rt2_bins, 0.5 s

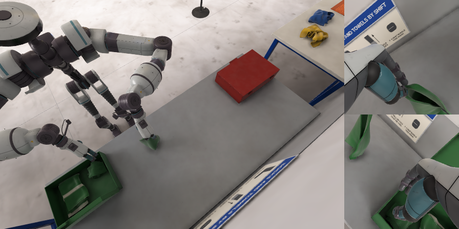R 577 -138 1026, 0 0 -100, 94 35 0, 45, tips 21 25 154, 30 91 155, 6 91 155. L 732 205 1098, 0 1 -100, -100 -3 0, 0, tips 21 -39 152, 30 -60 154, 5 -56 152. Base. Camera 1080 201 1988, -38 19 -90, 58 81 -7

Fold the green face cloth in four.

0 118 99 128 128 128 128 158 128 128 128 128 128 128 128 128 128 119 99 128 128 128 126 255 128 128 128 128 128 128 128 128 128 138 155 129
